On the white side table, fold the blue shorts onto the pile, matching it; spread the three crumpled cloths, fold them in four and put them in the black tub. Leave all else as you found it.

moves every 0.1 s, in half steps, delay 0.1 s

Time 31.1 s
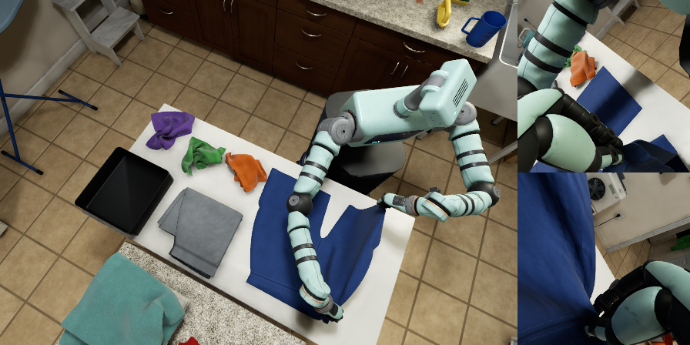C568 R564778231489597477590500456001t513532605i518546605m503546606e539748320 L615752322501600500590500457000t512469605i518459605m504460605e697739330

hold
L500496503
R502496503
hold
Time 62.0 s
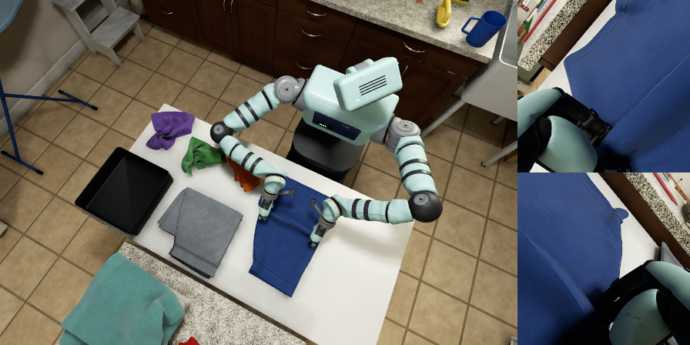C568 R511800322500600500457500410026t512507605i518548605m503544605e466756394 L559800299500600499544501590016t512482605i518454606m503452606e627709309

Rt504544485i498475487m501485492 Lt505458480i497526484m501514492
Rt504537485i499478489m501486494 Li497525485
Rm501485494 Lt504466482
Rt503533485i498478489m501485493 Lt504465482i497524486
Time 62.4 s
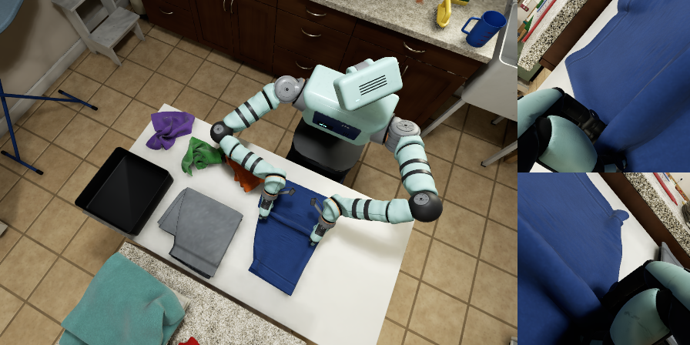C568 R511799322500600500457500410004t514522604i517538603m504539604e466755394 L559799299500600500544500590004t514474603i518458605m506457603e627709309

Rt504535483i497478486 Lt504465481i497525485m498510495
Rt504537482i497477485 Lt504464481i497526485m498511495
Rt504539481
Ri496478485 Lt504463480m498512494
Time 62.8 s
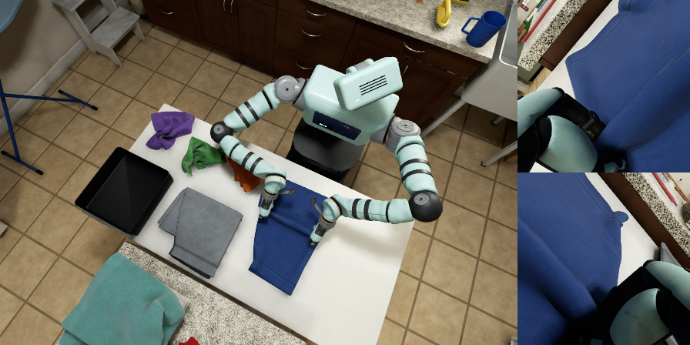C568 R511799322500600500457500410003t514521604i517536603m503537605e466755394 L559799299500600500544500590004t514475604i518459605m505457604e627709309

Lt505462480i496526484m499512494
hold
Rt504540481 Li496526483
Lt504461479m499512493
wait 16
R501496504 L503496500
R501488504 L503486500
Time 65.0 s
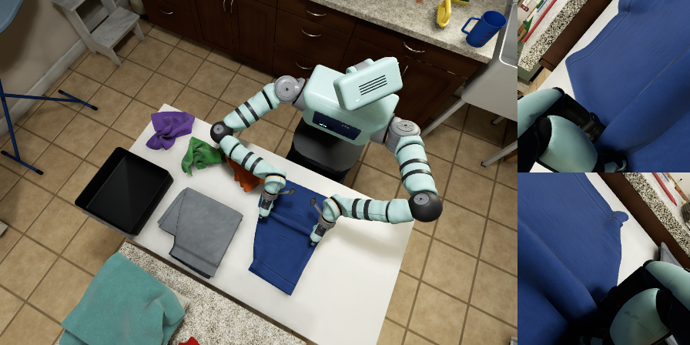C568 R511799322500600500457500410003t514521604i518537604m503537605e466755394 L559799299500600500544500590003t514475604i518460605m505458604e627709309

R500478503 L503476500
R500468503 L503466500
R500460503 L503460500
R501456502 L501458502
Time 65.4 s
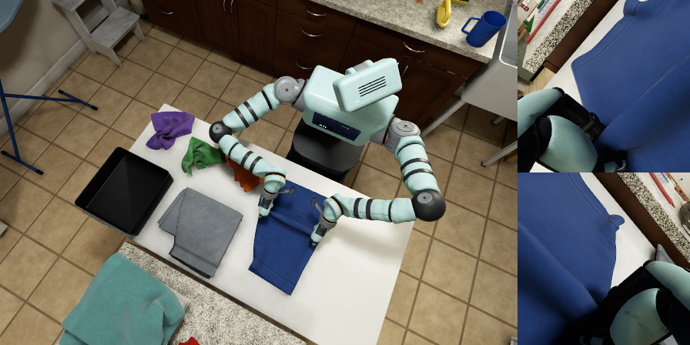C568 R511794322500600500457500410003t514521604i518537604m503537605e465752394 L559794299500600500544500590003t514475604i518459605m505458604e629705310

R500452500498500501500 L502456499498500501500
R499452498497500502500 L500452497
R498448497494500502500 L500446497497500502500
R498444497494500502500 L500444497494500502500e511468515
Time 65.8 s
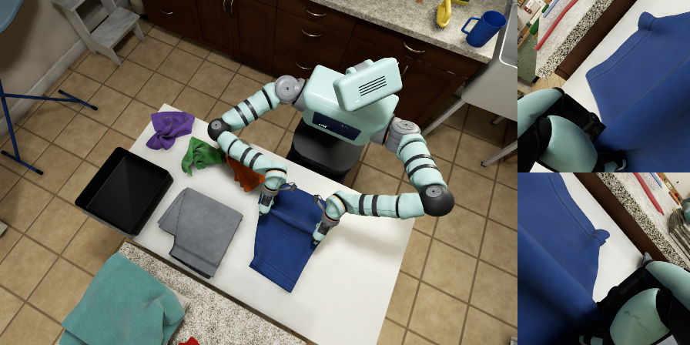C568 R510783322499600497457497410003t514521604i518537604m503537605e464745393 L559783298499600498544502590003t514475604i518459605m505458604e633699313

R498442497494500502500 L500444497492500503500
R496442498495500504500 L499442496492500503500
R495446496495500504500m502487491 L498446494494500502500
R495446494494500502500 L498448494495500504500
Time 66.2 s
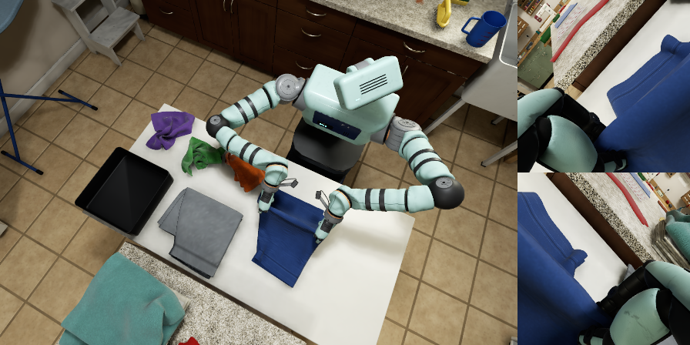C568 R510772321497600494457493410003t514522604i518537604m503537605e464738392 L558772297497600493544507590003t514475604i518459605m505458604e636692316

R496452495494500502500 L498452494497500502500
R498458497497500502500 L499458496497500502500
R499474498 L500474497
Rt504539480
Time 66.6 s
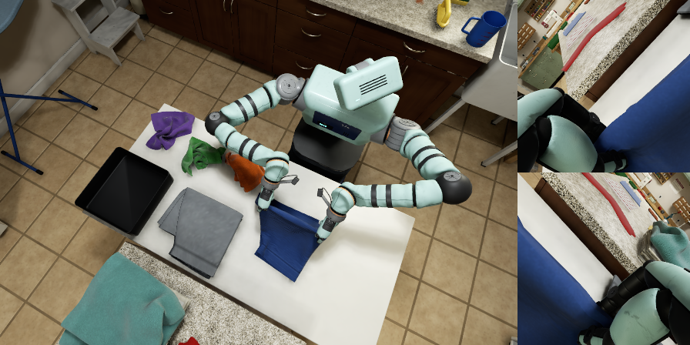C568 R509763319496599491457490410003t514522604i518537604m503537605e464734392 L558763295495599491543510589003t514475604i518459605m505458604e638689318

R501496502 L503496500
hold
hold
hold
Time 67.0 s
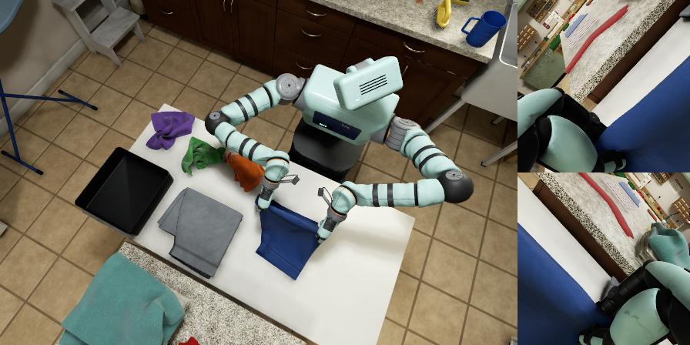C568 R509763319496599491457490410003t514522604i518537604m503537605e464733392 L558763295495599491543510590003t514475604i518459605m505458604e638689318

R500498503
L501498502
R500496503 L501496502m500512493
R499480498497500502500 L500482497496500501500
R496462495494500502500 L499464491494500502500
R496450491492500503500 L496450488492500503500
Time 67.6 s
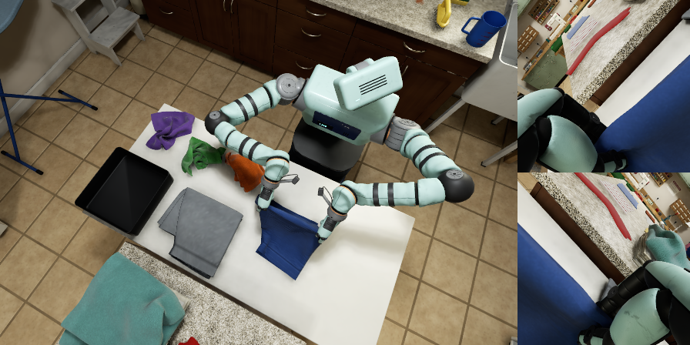C568 R508759318495599489457488411003t514522604i518537604m503537605e464732392 L557759294495599489543513589003t514475604i518459605m503459604e639688319

R492444486491500504500 L494444485491500504500
R489442481489500505500 L492442481489500505500e501484512
R487440475489500505500e507490490 L490440475489500505500
R484442472489500505500e509494486 L487442472489500505500
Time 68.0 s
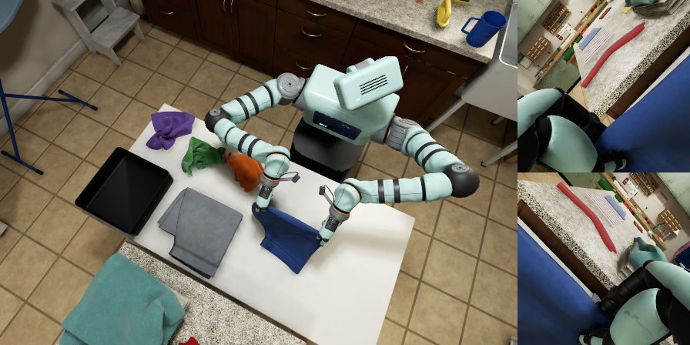C568 R506747313492598482457480412003t514522604i518537604m503538605e466727390 L555747290491598482543520588003t514475604i518459605m503458604e640684322

R483446470487500507500 L485444466487500507500
R483448466486500508500 L483446463486500508500
R482450461484500509500 L482450461484498509500
R480454458484500509500 L481456457483500507500
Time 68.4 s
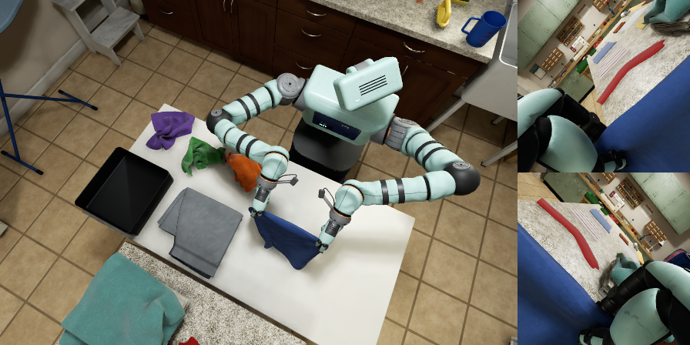C568 R502736305487595472459469414003t514522604i518538604m503538605e468726388 L551736281486595472541531586003t514474604i518459605m503458604e640684323

R477460455483500507500 L479460454483500507500
R474466454483500507500 L478464452484500509500i495527483
R476472456486500508500 L479470454486500508500
R478476459486500508500 L481476457487500507500t504461479e477508492
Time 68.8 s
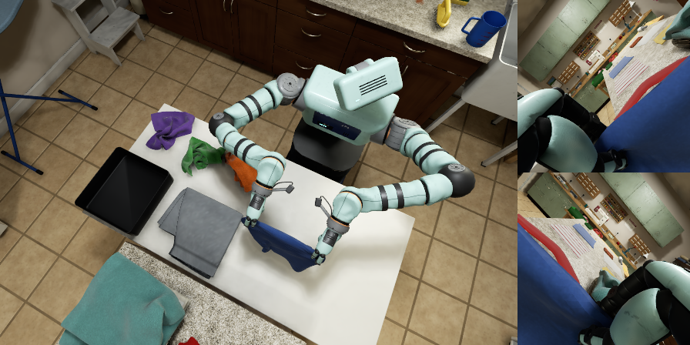C568 R497729294482591463460459418003t514522604i518538604m503538605e470726384 L546729270482591463540542582003t514474604i518459605m503458605e636686321

R483480466487500507500 L484480465489500505500
R490486480 L490486480492500503500
Lm501513492
hold
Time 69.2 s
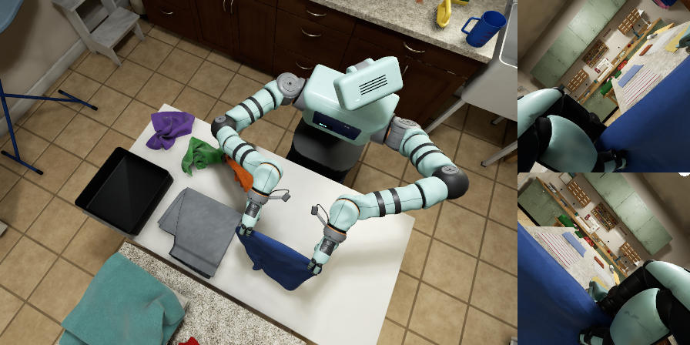C568 R494727289480589458461454420003t514523604i518538604m503538606e472726382 L543727265480589458539546580003t514474604i518458605m503458605e634686320

L503496500498500501500
hold
hold
B500498500
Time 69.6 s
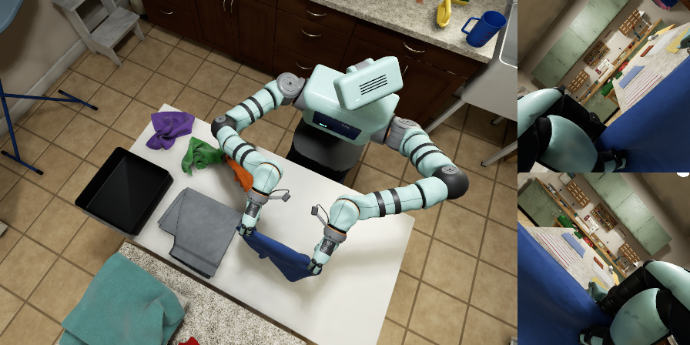C568 R494727289480588458461453420003t514523604i518538604m503538606e472726383 L543727265480588458539547580003t514474604i518458605m504458605e634686320

B500491500
B500480500
B501468501
B501458501
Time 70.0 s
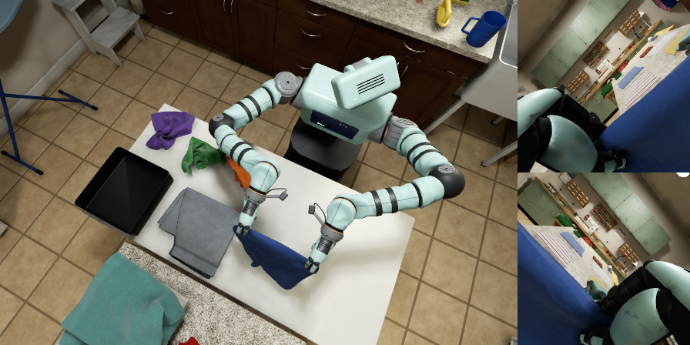C568 R489727291479588458462453420003t514523604i518538604m503538606e464726386 L537727268479588458538547580003t514474604i518458605m504458605e626686324

B501450501
B501443502
B502438502
B502436502
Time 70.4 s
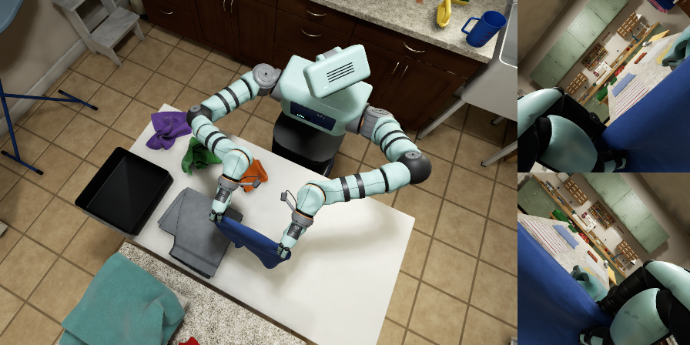C568 R466727302480588458462453420003t514523604i518538604m503538606e442726395 L515727278480588458538547580003t514474604i518458605m504458605e605686334

B501435502
B501436501
B501439501
B501445501
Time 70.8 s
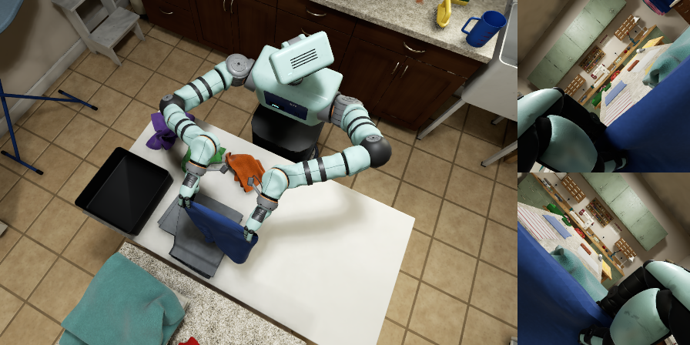C568 R440727313480588458462453420003t514523604i518538604m503538606e417726407 L490727290480588457538547580003t514474604i518458605m504458605e580686346

B501452502
B501461501
B501470501
B501482500
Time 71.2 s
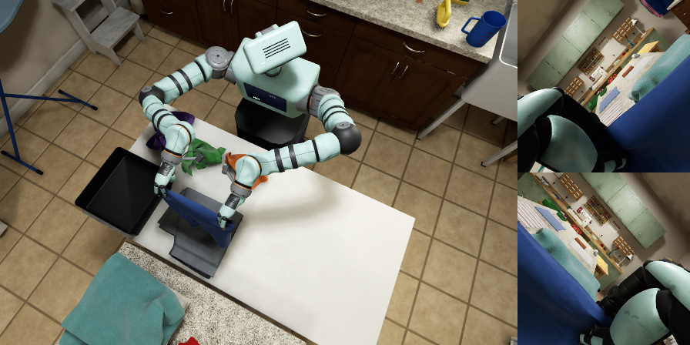C568 R424727320480588458462453420003t514523604i518538604m503538606e401726413 L474727297481588457537547580003t514474604i518458605m504458605e564686353

B500493500
hold
hold
hold
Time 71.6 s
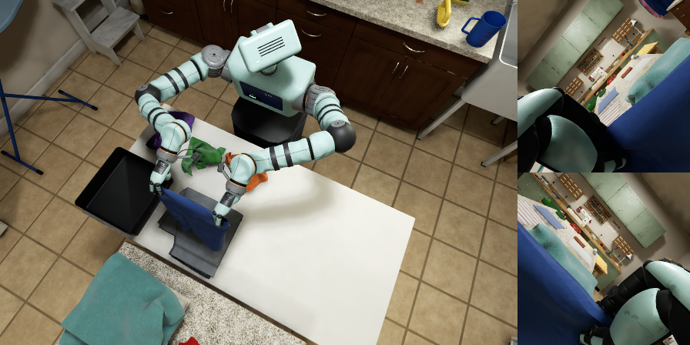C568 R424727320480588458463453420003t514523604i518538604m503538606e400726414 L473727297480588458537547580003t514474604i518458605m504458605e563686354

L496496505
hold
hold
hold
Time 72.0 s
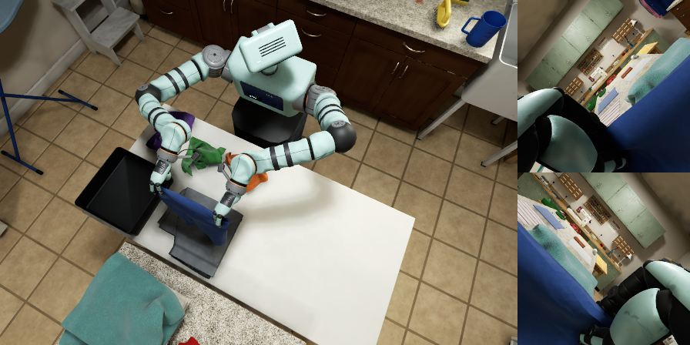C568 R423727321480588458463453420003t514523604i518538604m503538606e400726414 L472727298480588457537547580003t514474604i518458605m504458605e562686354

hold
R502496503 L502496503
hold
hold
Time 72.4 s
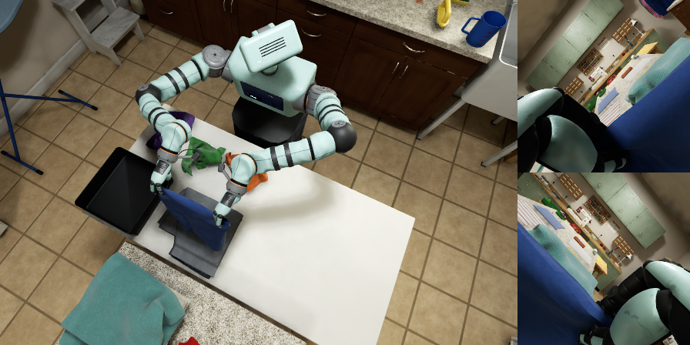C568 R424727320480588458463453420003t514523604i518538604m503538606e400726414 L473727298480588458537547580003t514474604i518458605m504458605e562686354

hold
hold
R494496492497500502500 L496496491497500502500
R488496479492500503500 L489496478492500503500
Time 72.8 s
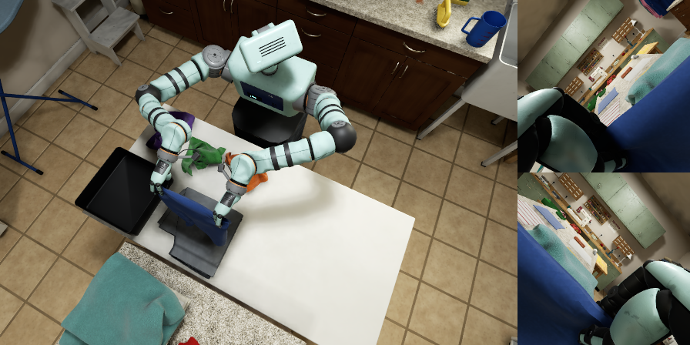C568 R423727320480588457463452420003t514523604i518538604m503538606e400727414 L472727297480588457537548580003t514474604i518458605m504458605e562687354

R483498473491502504500t504538481 L483498470491502504500
R479500468489502505500 L481498467491502504500
R480498465489500505500 L481498464489502505500
R480498462487500507500 L480498462487500507500
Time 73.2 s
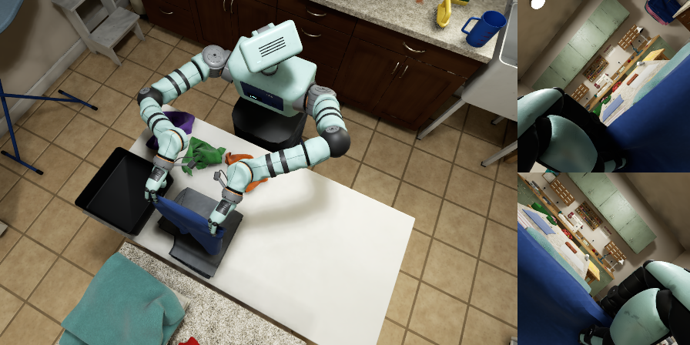C568 R419727312477584451464446424003t514523604i518538604m503538606e402729412 L468727289477584451537554576003t514474604i518458605m504458605e558691351

R479500461487502507500 L480500458487500507500
R479502461489502505500 L480502458489502505500
R479504461489500505500 L481504457489502505500e465528489
R479508461491500504500 L481508460489500505500
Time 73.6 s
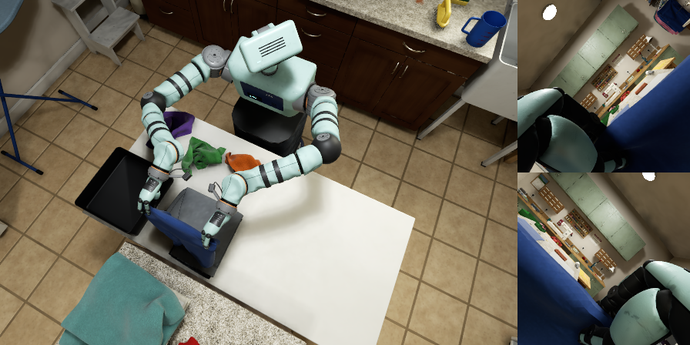C568 R414728302473579445465439429003t514523604i518538604m503538606e405731409 L463728279473579445535561571003t514474604i518458605m504458605e552696349

R481510464491500504500 L483510463491500504500
R484512467492500506500 L485512466491500504500
R486510473494500505500 L486510471
R489508478494500502500 L488508477495500504500
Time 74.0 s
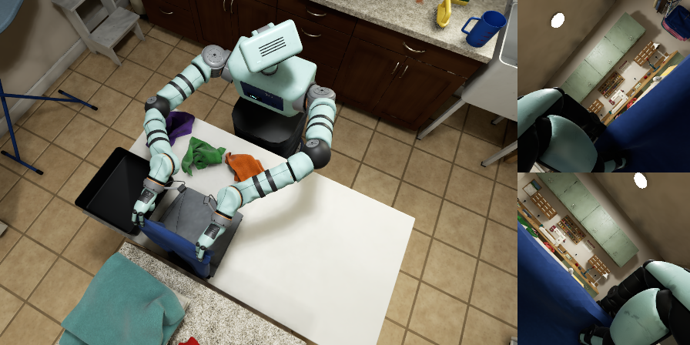C568 R410732294471576441467435432003t514523604i518538604m503538606e409732405 L459732271472576441533565568003t514474604i518458605m504458605e545702347

R493502490 L496502488495500504500
hold
L502496503
R501496504498500501500
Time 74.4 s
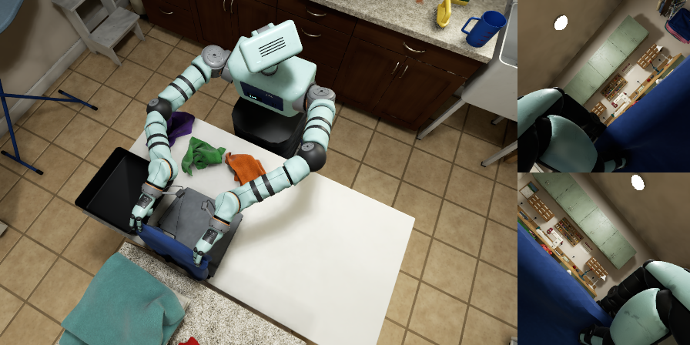C568 R409732292471575440467434433003t514523604i518539604m503538606e410733405 L458732269471574440532567567003t514474604i518458605m504458605e544704346

hold
Li495528482
hold
hold
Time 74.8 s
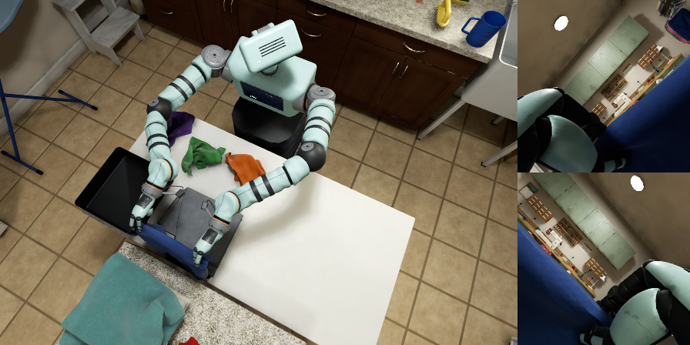C568 R409732292471574440467433433003t514523604i518539604m503538606e410733405 L458733269471574440532567567003t514474604i518458605m504458605e544704346

hold
hold
hold
hold
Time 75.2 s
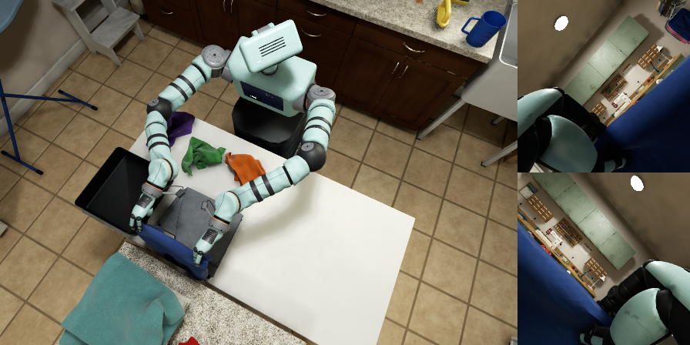C568 R409732292471574440467433433003t514523604i518539604m503538606e410733405 L458733269471574440532567567003t514474604i518458605m504458605e544704346

R519542533502500499500e478528518 L521542532502500499500
R539590568504500499500e458560538 L540590565503500498500e549518482
R552618596506500498500e455582550 L554616595505500496500e558528481
R559626613506500495500e461590558 L560628614508500497500e556536482
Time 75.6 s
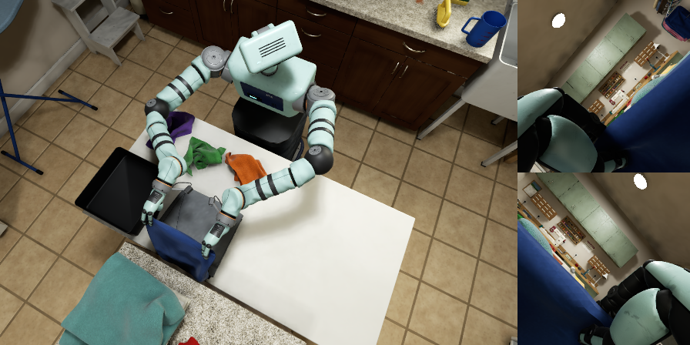C568 R416749304471576442467435432003t514523604i518539604m503538606e402744412 L465749281472576442533565568003t514473604i518458605m504458605e554707344

R561630619509500496500e472590560 L562630620508500497500e544546483
R559626615509500496500e484586556 L559624613509500496500e528552484
R549610598509500496500e494574549 L550610597509500496500e515552487
R537594579509500496500e499560540 L539596578509500496500e505550489
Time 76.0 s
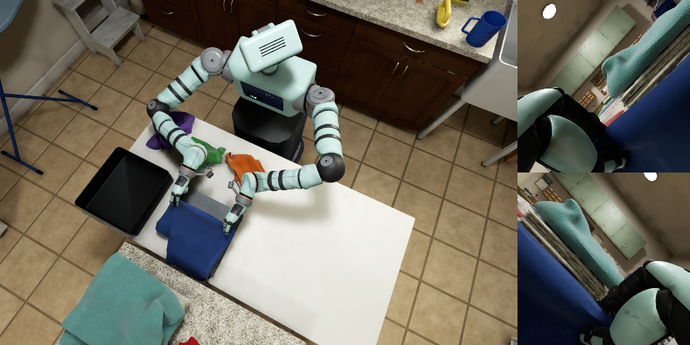C568 R428776328474580446465440428003t514523604i518538604m503538606e398762424 L477776304473580446535560572003t514474604i518458605m504458605e562717340

R527570557509500496500e503542528 L527570557508500494500
R518546539e503528518 L518546539506500495500
R510522520503500498500 L510522520
hold
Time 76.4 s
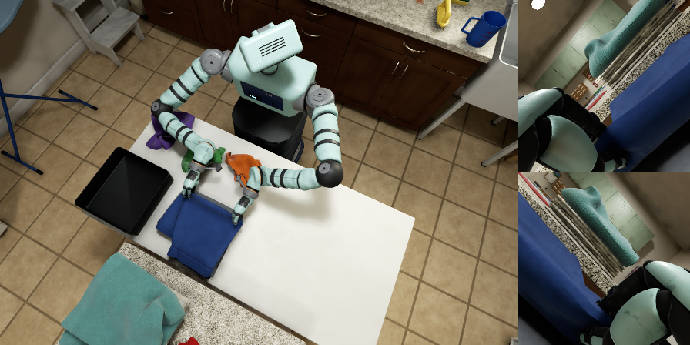C568 R432787336476583449464444426003t514523604i518538604m503538606e398769429 L481787313475583450536556575003t514474604i518458605m504458605e562723339

R501498504
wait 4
R504500505 L504498505
R505502506 L506502508
R505502511 L507504510
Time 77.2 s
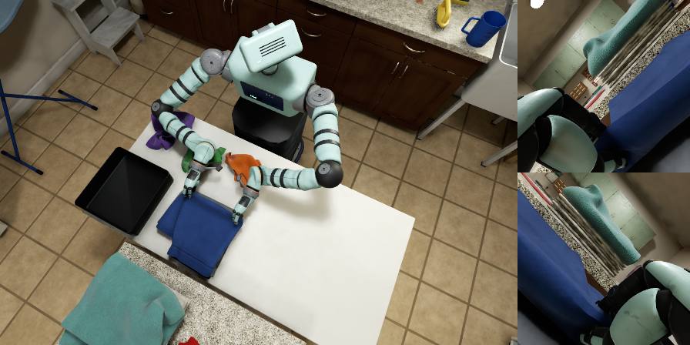C568 R433788337476583449464444425003t514523604i518538604m503538606e398769429 L481788314476583450536556575003t514474604i518458605m504458605e562724339

R505504511 L507504510
R507504510 L507502510
R506504508 L506502508
hold
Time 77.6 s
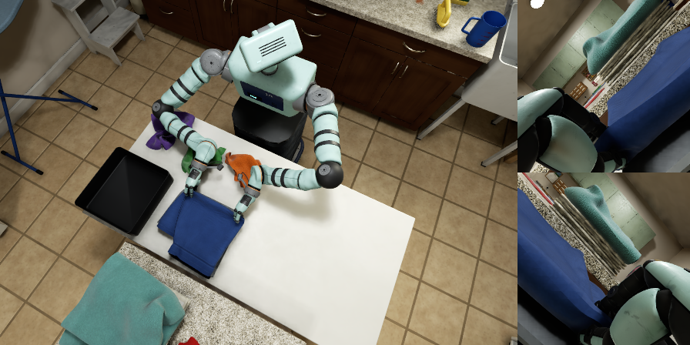C568 R434789339476583449464444426003t514522604i518538604m503538606e398771430 L482789315476583450536556575003t514474604i518458605m504458605e562725339

R501500504 L502498503
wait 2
Rt504538482i496477485m502487491 Lt504462480i495527483m500513492
Rt502529489i498488493m501497496 Lt502472488i497516491m500504496
Rt500507498i500513502m500515500 L502496503t499496498i500491500m499487500
Rt499489501i501526502m500529502 Lt498514501i500477501m499479501
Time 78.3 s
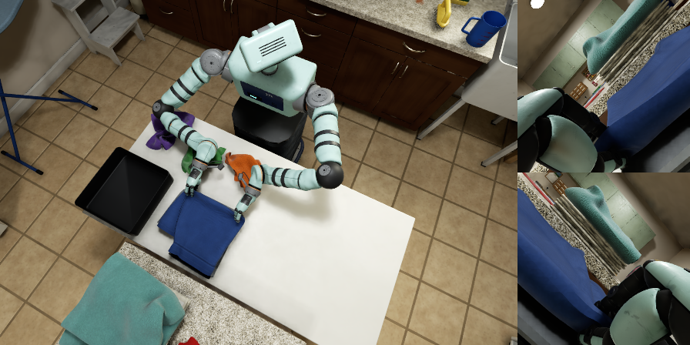C568 R434789339476583449464444426004t514523604i518540605m503540606e398771430 L483790315476583450536556575004t514473604i519458606m504456605e563725339

Rt499485500i500526500m500525500 Lt498518501i499477500m499476500
R501496502t499482501i499524498m500518499 Lt499521501i498476498m500481500
Rt499492500i499511499 Lt500510500i499489499m500491500
Rt500498500i500504500 Li500497499m500498500
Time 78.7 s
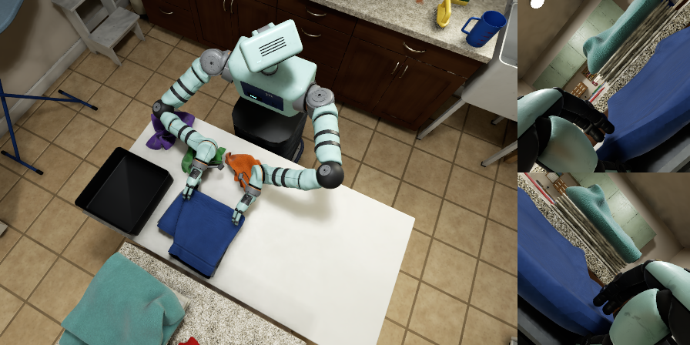C568 R434789339476583449464444425046t513510604i517569605m503568605e398771430 L483789315476583450536556575044t513487605i517430605m503431605e563725339

Ri500499501 Lt500505499
hold
Ri500499500 Lt500505500
R502494503 L502496503t500505500
R501492504 L502494503
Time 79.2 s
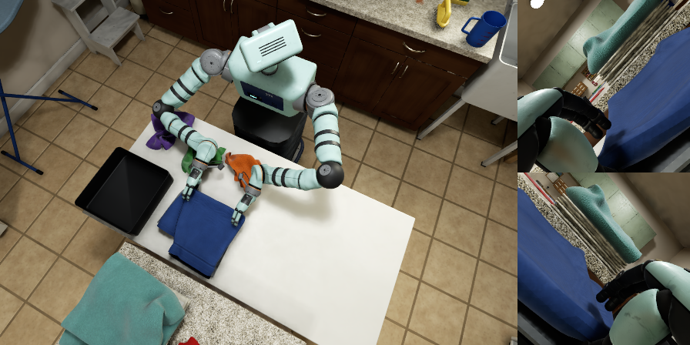C568 R434789339476583450464444425046t513510604i518568606m503569605e398771430 L483789315476583450536556575044t513489604i518432605m503431605e563725339

R502492506 L502492506
R503490508 L503490508
R505488511504500499500 L505488511503500498500t500501501
R509486516506500498500 L507486517506500498500t500498501
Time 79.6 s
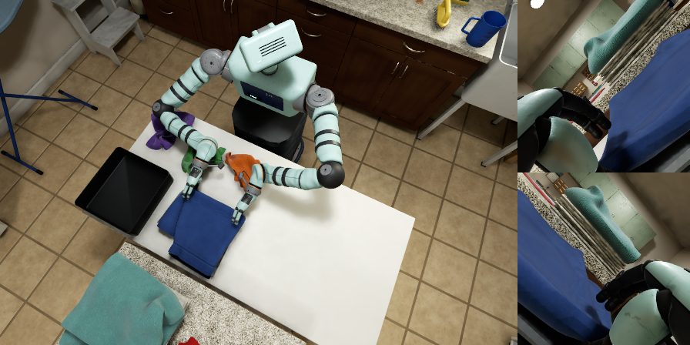C568 R434788340476583450464444425046t513510604i518568605m503569605e398771430 L483788316476583450536555575048t513493604i518432605m503431605e564724339

R511482522505500496500 L509482523506500498500t500497501
R512482526506500498500 L512480526505500496500t500497500
R513480528508500497500e500496497 L513480528506500495500e505476504
R513476525509500496500e501494494 L512478526509500496500
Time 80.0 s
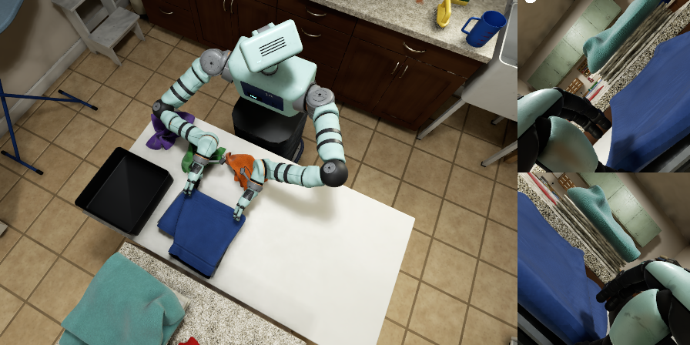C568 R437785345478586454463449422046t513510604i518568605m503569605e398771431 L486785321478586454538551577046t513490605i518432605m503432605e566720340

R513472525513500493500e503496490 L513472525513500493500
R513470525514500492500e505496486 L513468525514500492500
R513464525515500494500e507494485 L512464526515500494500
R513458525517500493500e510492480 L512460526517500493500
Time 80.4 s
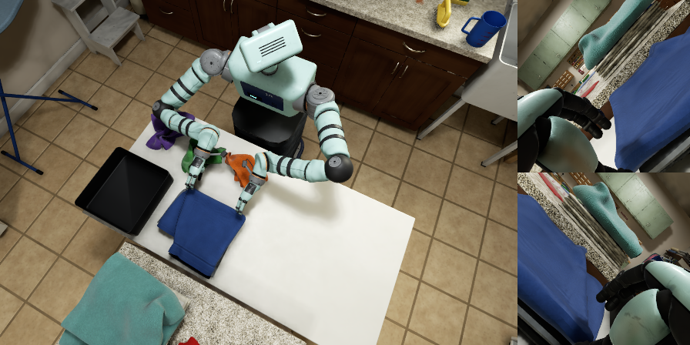C568 R440778351483592464461460417046t513510604i518568605m503569605e399770429 L489779327482592464540540582045t513490605i518432605m503432605e569712342

R512452523519502492500e510484473 L510452525520500490500
R511448522522502489500e508474467 L509446523522500489500
R511440522522500489500e503456463 L511438522522500489500
R510438520520500490500e489428468 L510440520520500490500
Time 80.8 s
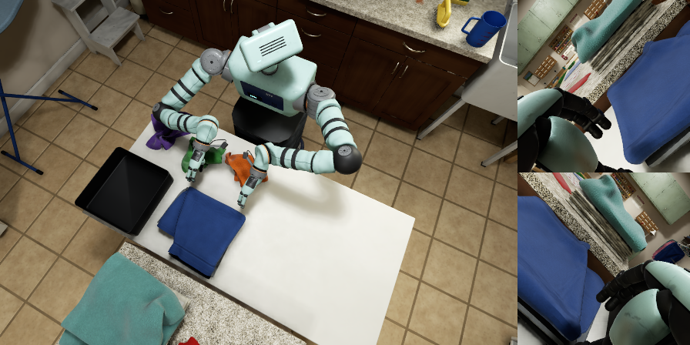C568 R442769356489597476458474413046t513510604i518568605m503569605e400764422 L491769332488597477542526587045t513490605i518432605m503432605e573701347

R506458515515500494500 L505460514513500493500
R503484508
hold
L500498500
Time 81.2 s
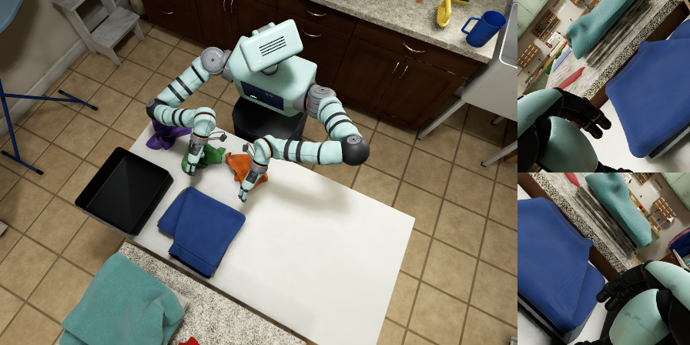C568 R443763358492598485457483411046t513510604i518568605m503569605e398756420 L492763334492598484543518588045t513490605i518432605m503432605e575698349

B499500500
B491500499
B477501499
B462502498
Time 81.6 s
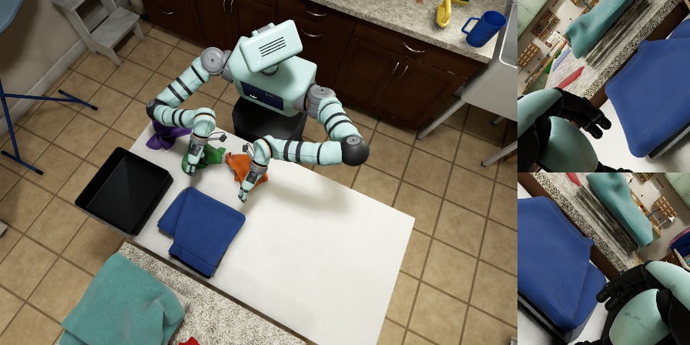C568 R444764361493599485457484411046t513510604i518568605m503569605e400755424 L493764337492599485543517589045t513490605i518432605m503432605e577698353

B451502497
B447502497
B449502498
B457502498
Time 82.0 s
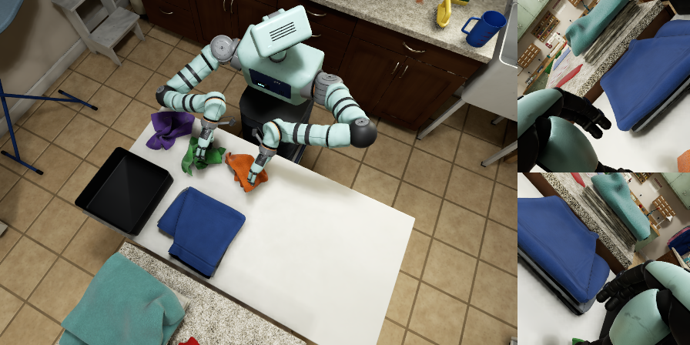C568 R455762383492598484456482412046t513510604i518568605m503569605e410755444 L504762359492598484544518588045t513490605i518432605m503432605e586698372

B469502498
B485501499
hold
hold
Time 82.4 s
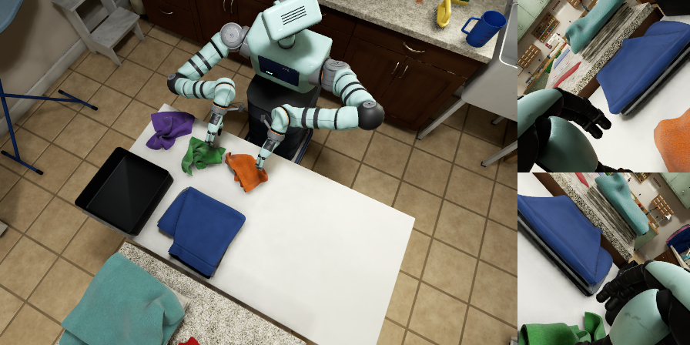C568 R459763390492598485456483412046t513510604i518568605m503569605e415756452 L507763366492598484544518588045t513490605i518432605m503432605e590698378

hold
hold
R505490511
hold
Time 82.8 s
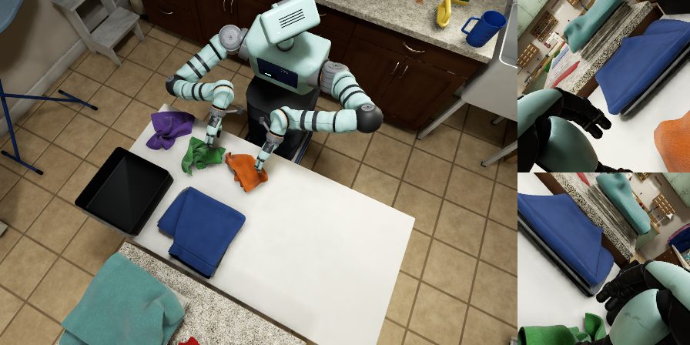C568 R458763390492598485456483412046t513510604i518568605m503569605e414755452 L507763365492598484544518588045t513490605i518432605m503432605e590698379

hold
hold
hold
R504496505500492500500t500502500i500498500m500499500 L497496500500502500500t500499500i500502501m500502500
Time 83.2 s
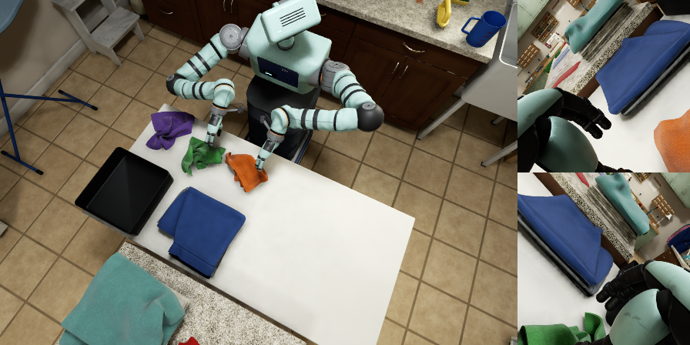C568 R458763389492599485456483412046t513510604i518568605m503569605e414756452 L506763365492598484544518588045t513490605i518432605m503432605e590698378

R506496505501484502500t500505500i500495500m500495500 L495496496502504499500t500495500i500505501m500505500
R508498504503480500500 L491498494502506499500i500505500m500505500
R508498501502478499500t500505500i500495500m500495500 L490498493502508499500i500505500m500505500
R508500501502476499500t500504500i500496500m500496500 L489498491502508499500t500496500i500504500m500504500
